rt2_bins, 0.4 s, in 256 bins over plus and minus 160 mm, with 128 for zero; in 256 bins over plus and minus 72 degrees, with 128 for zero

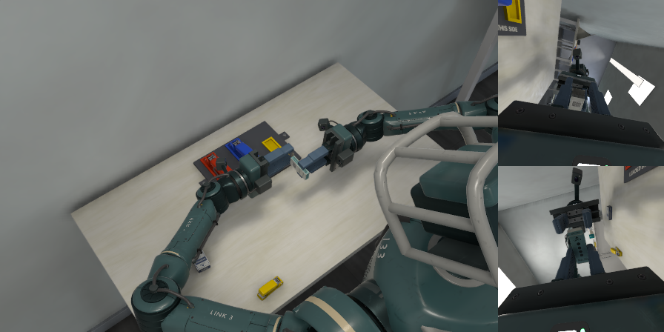R 423 -37 145, 1 100 -1, 1 -1 -100, 24. L 475 -29 146, -1 -100 0, 1 0 100, 32. Base. Camera -68 467 1124, 47 -34 -81, -59 -81 -1

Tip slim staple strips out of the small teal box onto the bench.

0 128 128 128 128 128 128 202 118 131 128 128 128 127 181 128 128 128
